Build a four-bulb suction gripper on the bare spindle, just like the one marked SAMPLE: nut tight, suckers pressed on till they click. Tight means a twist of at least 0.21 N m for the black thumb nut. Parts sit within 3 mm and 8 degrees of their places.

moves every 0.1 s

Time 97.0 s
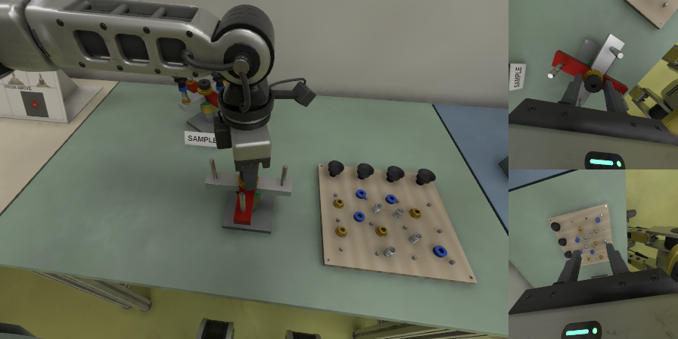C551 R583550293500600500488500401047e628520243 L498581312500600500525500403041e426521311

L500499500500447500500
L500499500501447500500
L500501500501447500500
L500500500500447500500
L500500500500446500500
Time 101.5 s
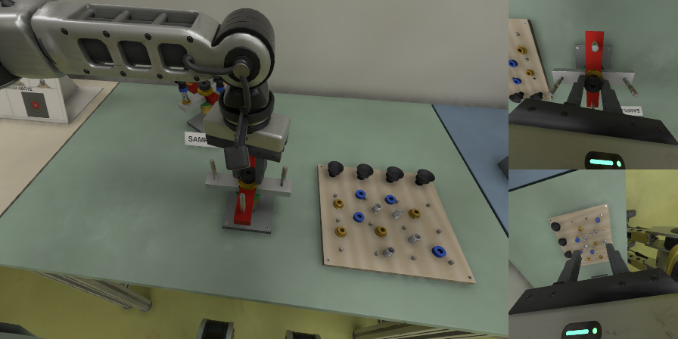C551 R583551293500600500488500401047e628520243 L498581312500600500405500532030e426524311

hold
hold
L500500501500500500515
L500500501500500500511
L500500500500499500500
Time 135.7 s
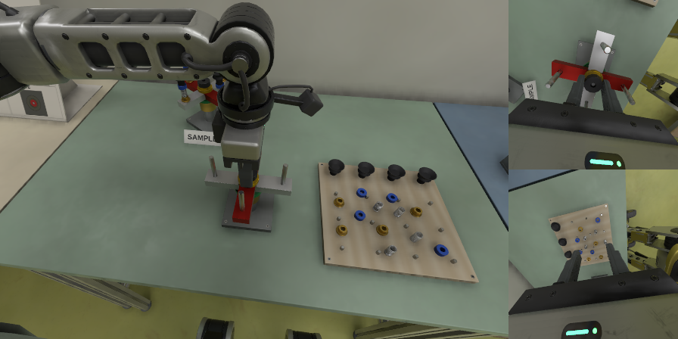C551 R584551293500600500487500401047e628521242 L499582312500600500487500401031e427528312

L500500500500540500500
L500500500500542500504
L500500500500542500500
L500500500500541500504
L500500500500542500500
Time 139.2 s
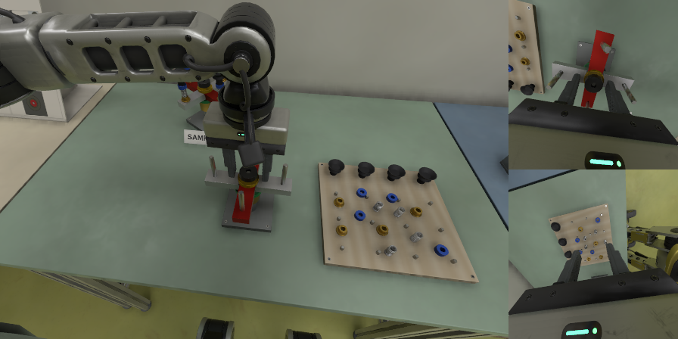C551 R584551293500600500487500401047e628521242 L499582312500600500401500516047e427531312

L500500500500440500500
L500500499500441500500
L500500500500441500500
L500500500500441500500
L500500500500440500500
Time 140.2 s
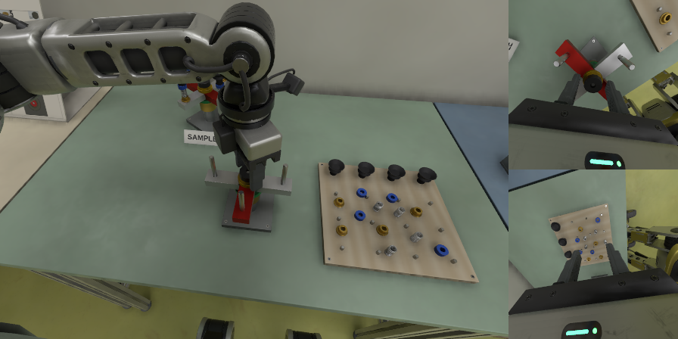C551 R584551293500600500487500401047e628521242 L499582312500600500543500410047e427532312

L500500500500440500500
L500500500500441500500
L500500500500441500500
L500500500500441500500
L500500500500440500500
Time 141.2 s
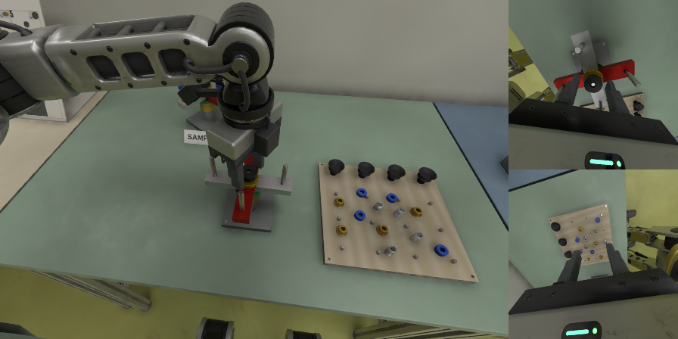C551 R584551293500600500487500401047e628521242 L499582312500600500560500580047e427534312

hold
hold
hold
L501500500500500500494
hold
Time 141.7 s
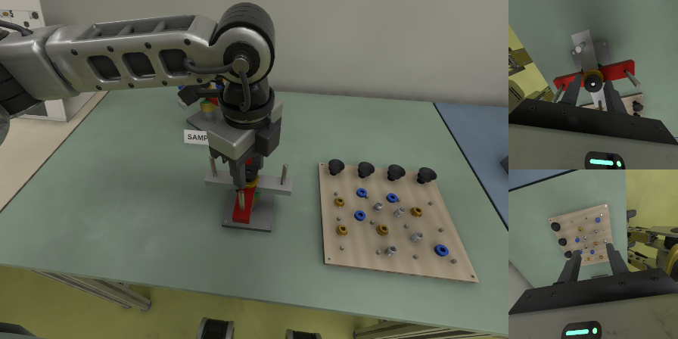C551 R584551293500600500487500401047e628521242 L499582312500600500559500581041e427534312

L500500501500500500494
hold
L500500500500500500494
hold
L501500500500500500494
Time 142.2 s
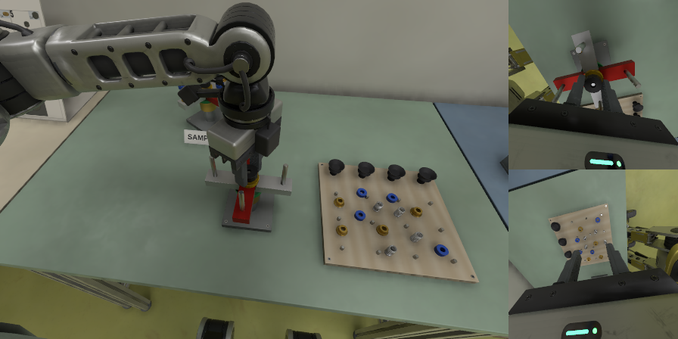C551 R584551293500600500487500401047e629521242 L499582312500600500559500581031e427534312

hold
hold
L500500500
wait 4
L500500500500508500500
L500500500500522500500
L500500500500533500500
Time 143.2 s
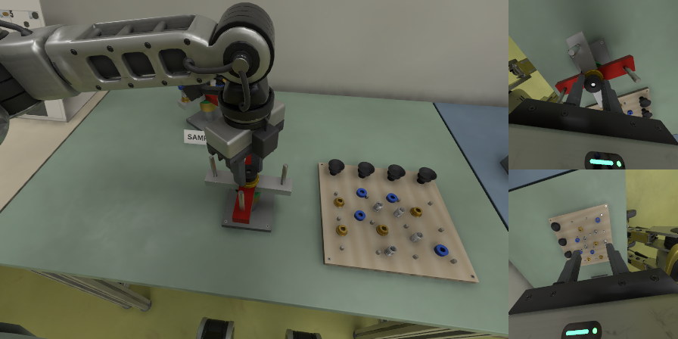C551 R584551293500600500487500401047e628521242 L499582312500600500574500567032e427534312

L500500500500531500500
L500500501500522500504
L500500501500515500500
L500500501500512500504
L500500500500498500500
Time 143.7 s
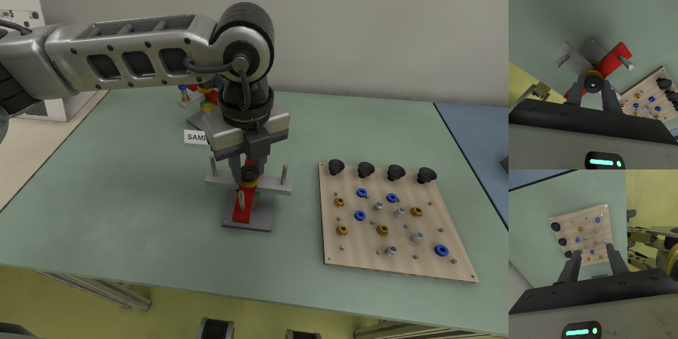C551 R584551293500600500487500401047e629521242 L499582312500600500592500540031e427534312

hold
hold
hold
hold
L500500500500500500517
hold
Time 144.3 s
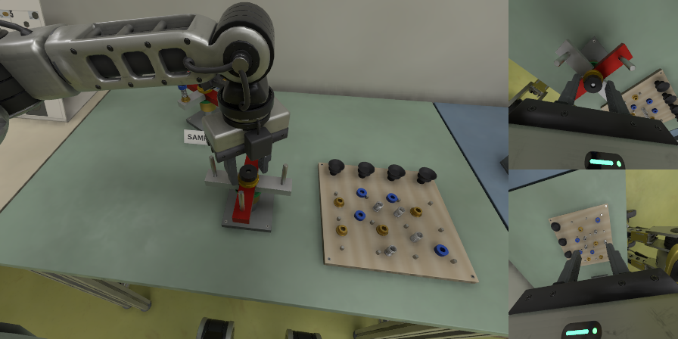C551 R584551293500600500487500401047e628521242 L499582312500600500590500545047e427534312

hold
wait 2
L500500500500491500500
L500500500500474500500
L500500500500462500500
L501500500500467500500
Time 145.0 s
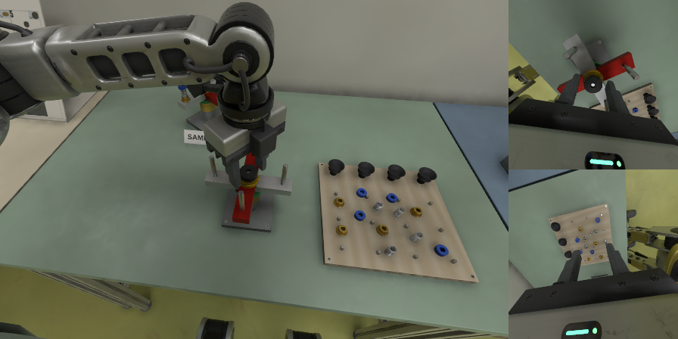C551 R584551293500600500487500401047e628521242 L499582312500600500571500571047e427535312

L501500500500484500500
L500500500500496500500
L500500499
hold
hold
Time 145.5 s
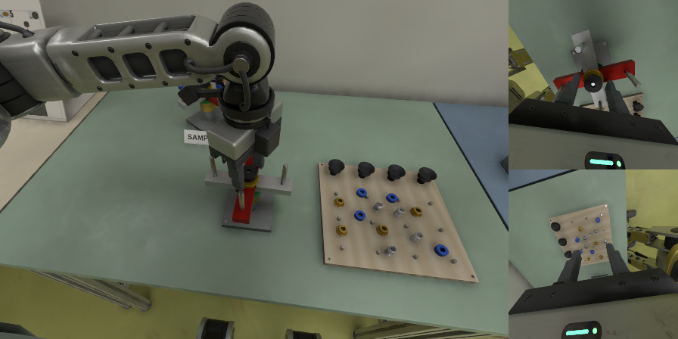C551 R584551293500600500487500401047e628521242 L499582312500600500559500580047e427535312

hold
L500500500500500500494
hold
hold
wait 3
L500500500500500500494
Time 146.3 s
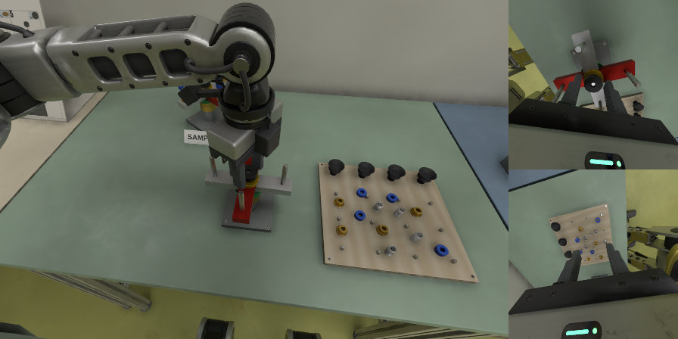C551 R584551293500600500487500401047e628521242 L499582312500600500560500580035e427535312

hold
L500500500500500500494
hold
L500500500500500500494
hold
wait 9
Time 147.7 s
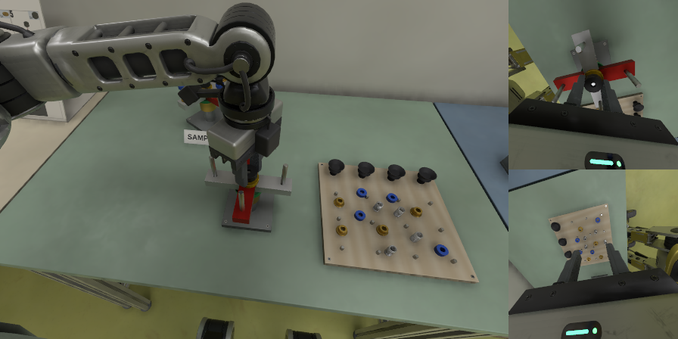C551 R584551293500600500487500401047e628521242 L499582312500600500559500580030e427535312

L500500500500503500500
L500500500500507500500
L500500500500511500500
L500500500500510500500
L500500500500507500500
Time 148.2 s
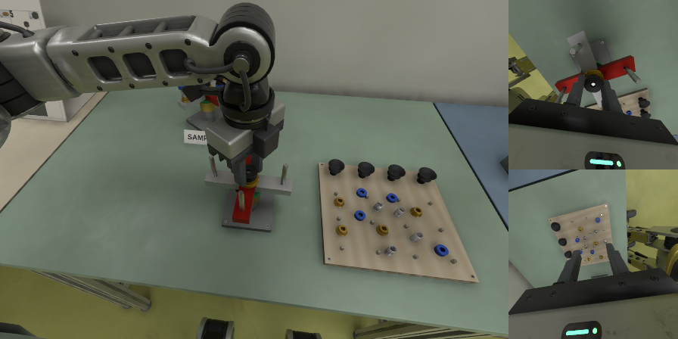C551 R584551293500600500487500401047e628521242 L499582312500600500568500574031e427535312

L500500500500506500500
L500500500500505500500
L500500500500499500500
hold
hold
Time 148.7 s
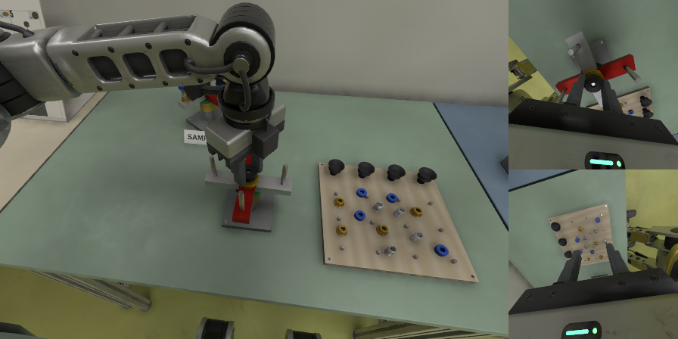C551 R584551293500600500487500401047e628521242 L499582312500600500570500571031e427535312

hold
hold
L500500500500500500517
hold
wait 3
L500500500500492500500
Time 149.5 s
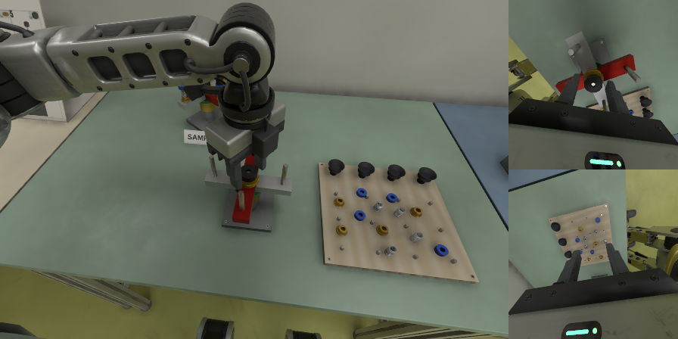C551 R584551293500600500487500401047e628521242 L499582312500600500570500571048e427535312

L500500500500486500500
L500500500500489500500
hold
hold
L500500501
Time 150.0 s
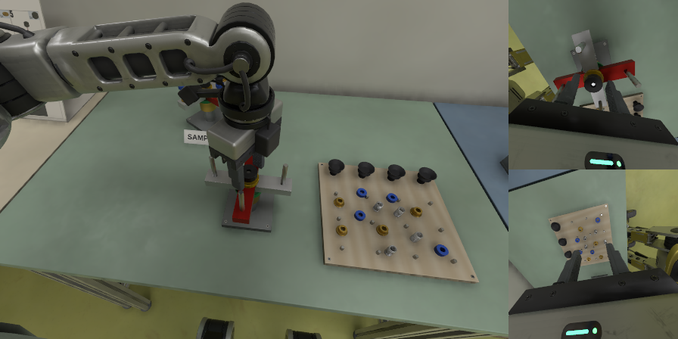C551 R584551293500600500487500401047e628521242 L499582312500600500560500580048e427535312

hold
L500500500
hold
hold
L500500500500500500460
L500500500500500500460
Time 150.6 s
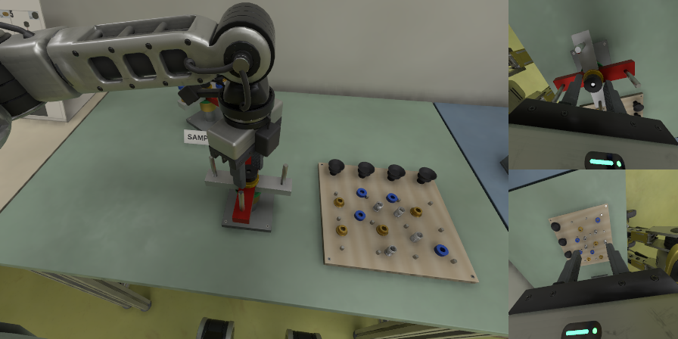C551 R584551293500600500487500401047e628521242 L499582312500600500560500580040e427535312

L500500500500500500460
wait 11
L500500500500503500500
L500500500500507500500
L500500500500511500500
L500500500500498500500
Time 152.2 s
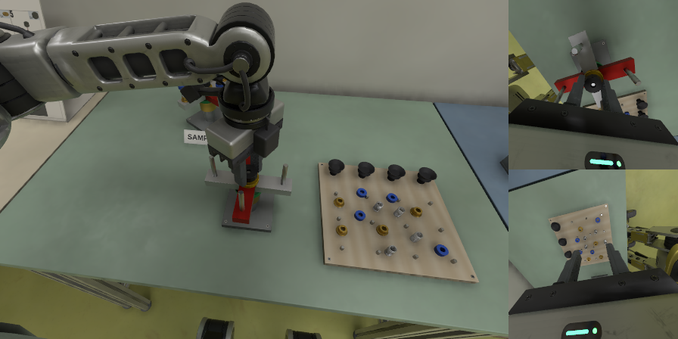C551 R584551293500600500487500401047e628521242 L499582312500600500565500576031e427535312

L500500500500493500500
hold
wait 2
L500500500500499500517
hold
L500500500500500500500
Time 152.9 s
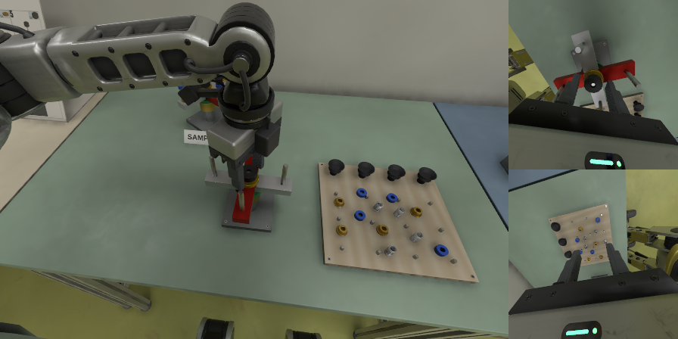C551 R584551293500600500487500401047e628521242 L499582312500600500560500580047e427535312

hold
hold
hold
L500500500500500500460
L500500500500500500460
L500500500500500500460
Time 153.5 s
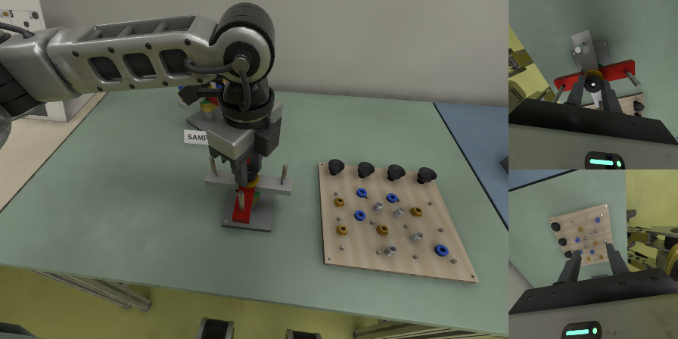C551 R584551293500600500487500401047e628521242 L499582312500600500560500580030e427535312

L500500500500500500490
L500500500500503500490
L500500500500511500490
L500500500500518500500
L500500500500520500500
L500500500500520500500
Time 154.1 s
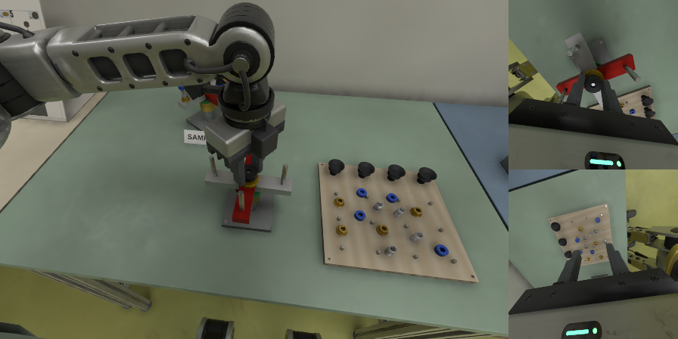C551 R584551293500600500487500401047e628521242 L499582312500600500572500569031e427535312

L500500500500520500500
L500500500500517500500
hold
hold
hold
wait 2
